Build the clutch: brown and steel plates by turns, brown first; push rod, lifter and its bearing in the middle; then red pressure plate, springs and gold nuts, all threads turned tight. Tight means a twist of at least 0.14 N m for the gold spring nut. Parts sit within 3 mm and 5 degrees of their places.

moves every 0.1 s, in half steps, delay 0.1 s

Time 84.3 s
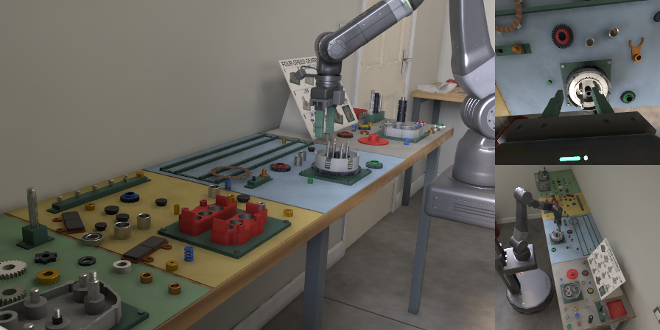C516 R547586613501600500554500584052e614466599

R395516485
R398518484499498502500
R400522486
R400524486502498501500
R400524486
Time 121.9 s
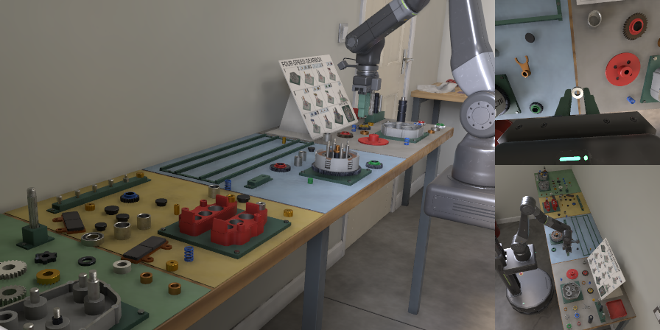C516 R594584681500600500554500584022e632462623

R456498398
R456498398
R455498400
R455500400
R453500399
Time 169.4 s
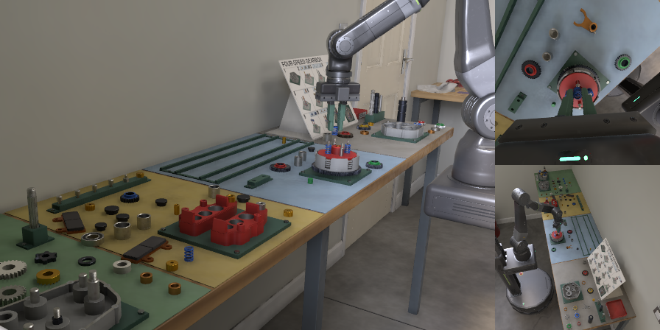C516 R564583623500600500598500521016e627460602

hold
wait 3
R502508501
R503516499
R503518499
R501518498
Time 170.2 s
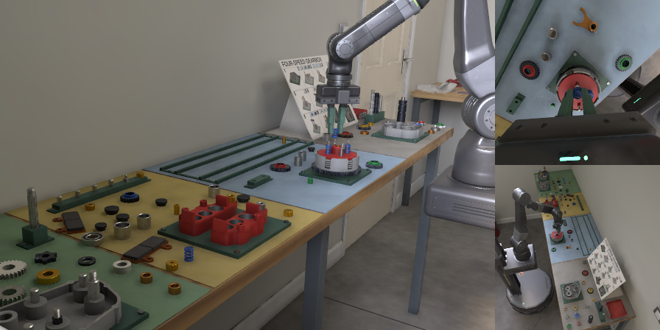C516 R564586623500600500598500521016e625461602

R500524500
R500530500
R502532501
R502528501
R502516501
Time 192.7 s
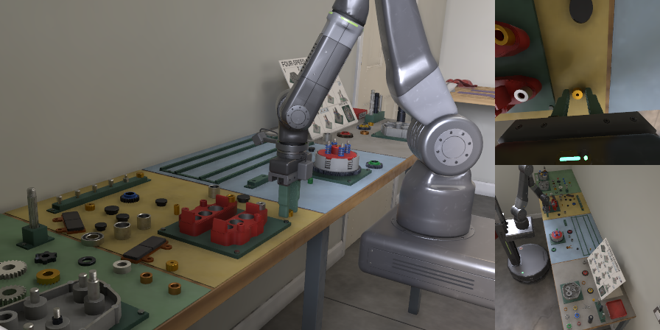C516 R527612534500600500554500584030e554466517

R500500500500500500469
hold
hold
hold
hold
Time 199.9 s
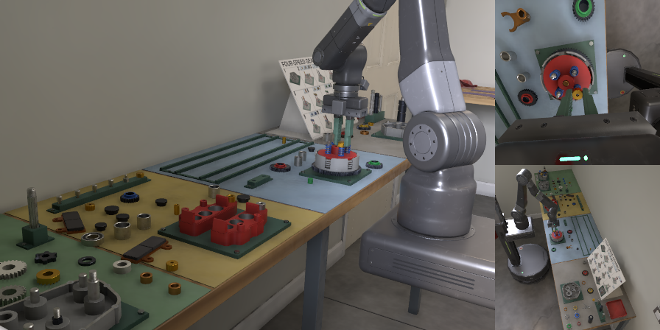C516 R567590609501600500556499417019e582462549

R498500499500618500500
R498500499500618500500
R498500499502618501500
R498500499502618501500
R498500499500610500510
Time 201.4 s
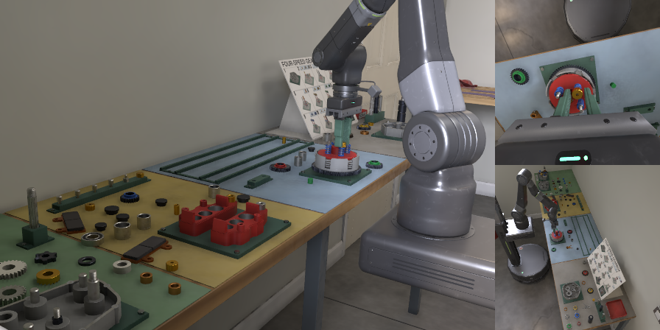C516 R567590609501600500456500410026e581462550

R501500498500382500500
R501500498500382500500
R499498497499382502500
R499498497499382502500
R501500498500382500500
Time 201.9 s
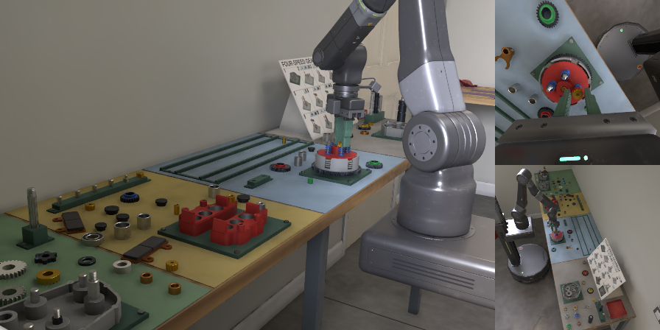C516 R567590609500600500561500421026e582462549

R501500498500382500500
R499498497498382499500
R501498498498382499500
R500498500500382500500
R500500500500382500500
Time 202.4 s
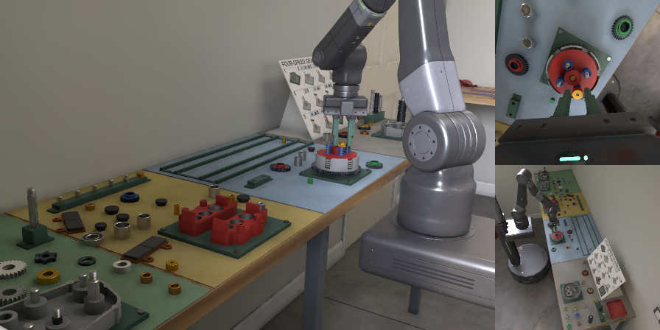C516 R567590609501600500598499520026e582462549

R499500497500382500500
R499498497500382500500
R501498498500382500500
R501498498498382499500
R501500498498382499500
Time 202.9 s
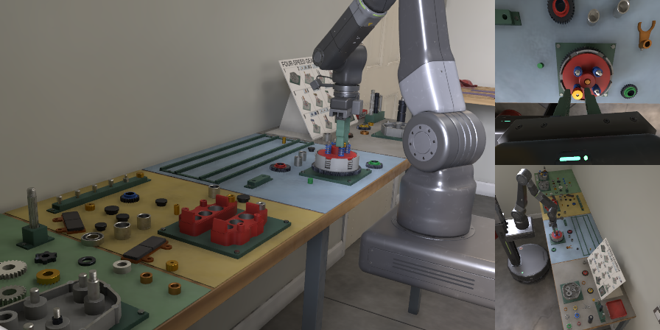C516 R567590609501600500525500597026e582462549

R498500499499380502500
R499498497499382502500
R501498498500382500500
R501498498500382500500
R501500498500382500500
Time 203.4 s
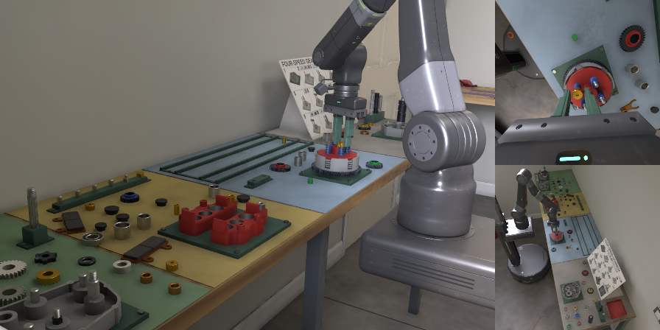C516 R567590609501600500424501564026e582462549

R500500500500382500500
R498498499500382500500
R499498497500390500474
R501498498500430500500
R501500498
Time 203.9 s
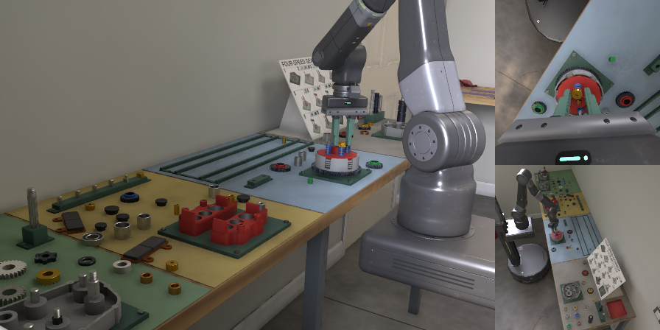C516 R567590609501600500404501472026e582462549

hold
hold
hold
R499498497499508502500
R499498497500550500500
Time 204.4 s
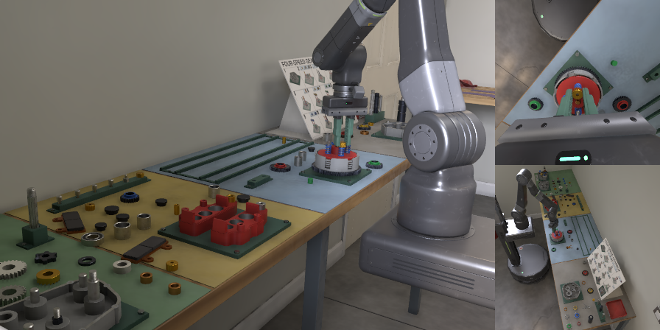C516 R567590609501600500402501480019e582462549

R499498497500594500500
R499498497500614500500
R499498497502618501500
R499498497501618498500
R499498497500618500500
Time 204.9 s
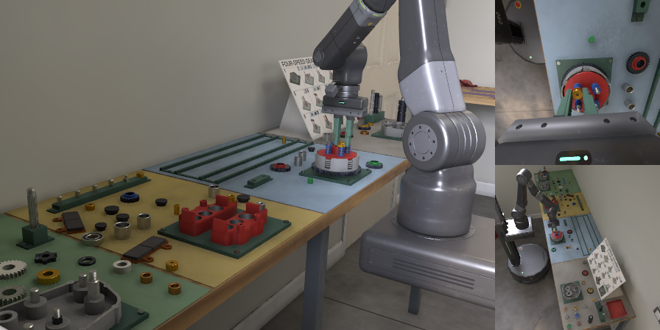C516 R567590609501600500427501569019e582462549

R498498499500618500500
R498498499500618500500
R498498499500618500500
R498498499501618498500
R498498499501620498500
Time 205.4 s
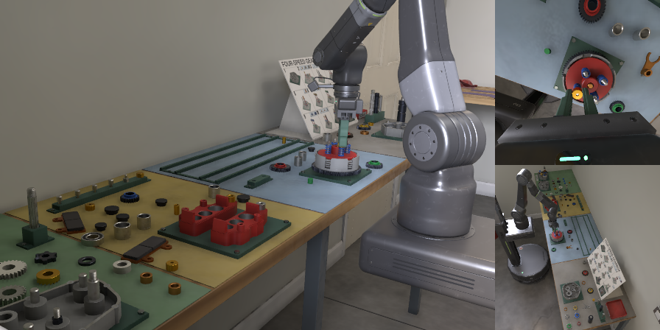C516 R567590609501600499530500596019e582462550

R498498499502620501500
R498498499502618501500
R498498499503618499500
R498498499503618499500
R498498499503618499500
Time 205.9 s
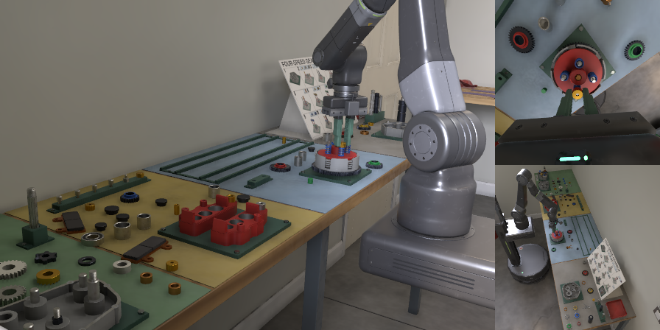C516 R567590609501600500599499515019e582462549

R498498499500618500500
R498498499500618500500
R500498500502618501500
R500498500503618499500
R500498500501618498500
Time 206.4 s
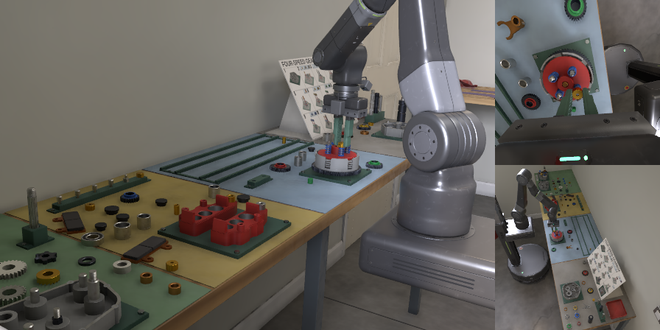C516 R567590609501600500557499418019e582462550

R498498499500618500500
R498498499502620501500
R499498497503620499500
R499498497501618498500
R499498497500610500510
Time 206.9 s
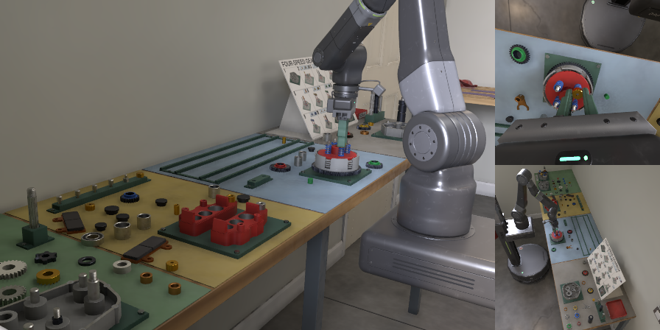C516 R567590609501600500450500413019e581462550

R499498497502568501507
R499498497502524501500
R499498497500504500500
hold
hold
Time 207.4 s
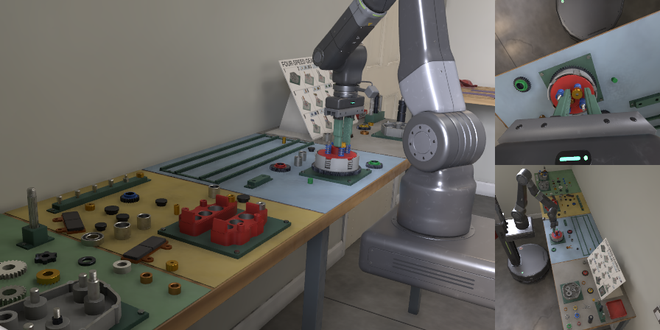C516 R567590609500600500426500433026e582462549

R501500498
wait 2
R501498498500450500500
R500498500500400500500
R500500500500384500500
R499500497500382500500
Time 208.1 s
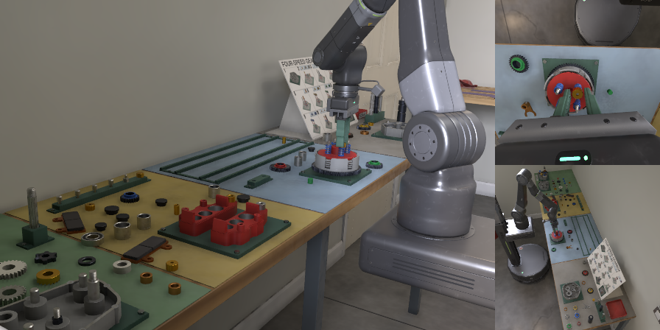C516 R567590609501600500487500401026e582462550

R499498497500382500500
R501498498500382500500
R501500498498382499500
R501500498498382499500
R498498499499382502500
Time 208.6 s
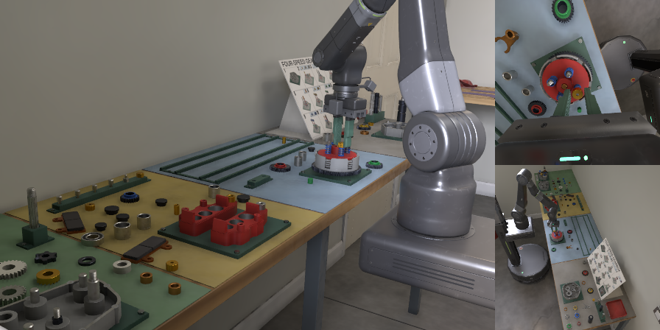C516 R567590609501600500577499436026e581462549

R501498498499382502500
R501500498500382500500
R501500498500382500500
R499498497500382500500
R499498497500382500500
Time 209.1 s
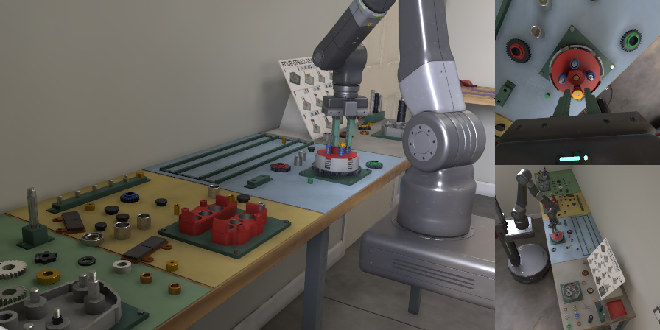C516 R567590609500600500591500541026e582462549

R501500498500382500500
R501500498498382499500
R501498498498382499500
R498498499500380500500
R498500499500380500500
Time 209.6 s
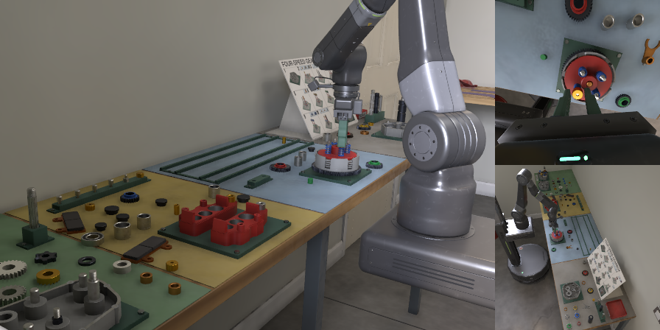C516 R567590609501600500502500600026e582462549

R501500498500382500500
R501498498500382500500
R501498498499382502500
R499500497499382502500
R501500498500382500500
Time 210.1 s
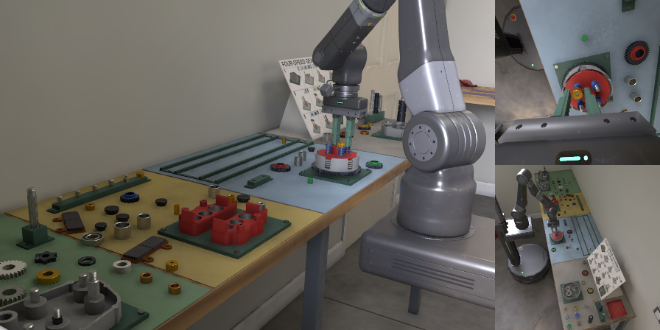C516 R567590609500600500411500546026e582462550

R501498498500382500500
R499498497500390500474
R498498499500432500500
R500500500500476500500
R501500498
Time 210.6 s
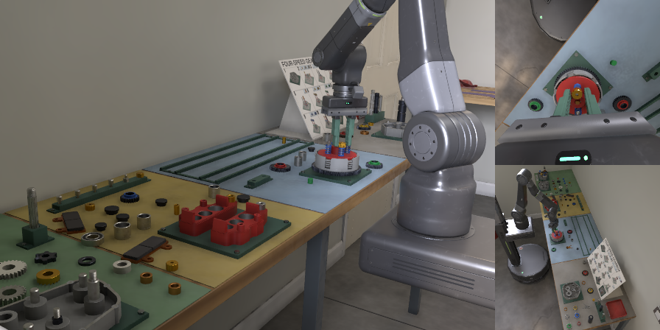C516 R567590609501600500404501472019e581462550

hold
hold
R499500497500508500500
R499500497500550500500
R499500497500594500500
R499500497502614501500
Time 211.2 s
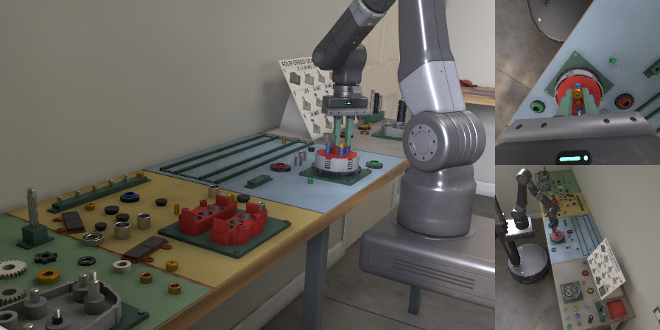C516 R567590609501600500400501498019e581462550

R499500497502618501500
R499500497500620500500
R499500497500620500500
R499500497500618500500
R498500499500618500500
